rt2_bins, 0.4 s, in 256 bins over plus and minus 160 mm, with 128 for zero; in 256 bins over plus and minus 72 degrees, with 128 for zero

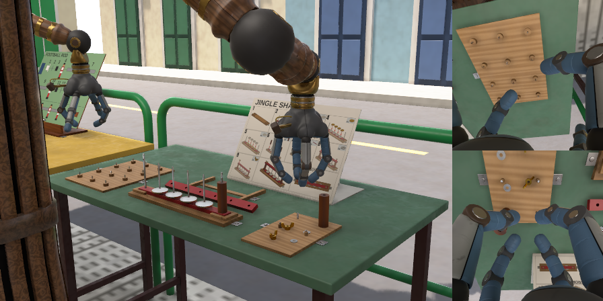R 511 -420 131, -1 1 -100, 71 70 0, 39, tips 0 -29 179, 29 0 179, 0 29 178, -29 0 179. L 423 412 182, 0 0 -100, -57 82 0, 55, tips 0 38 168, 146 0 157, 0 -37 168, -146 0 157. Base. Camera -557 -1135 520, 72 65 -24, 67 -74 -2

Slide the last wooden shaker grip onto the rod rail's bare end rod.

0 148 87 115 128 128 128 204 128 128 128 128 128 128 128 128 128 128 128 128 128 128 128 128 128 128 182 128 128 128 128 128 128 128 128 128 128 128 128 128 128 128
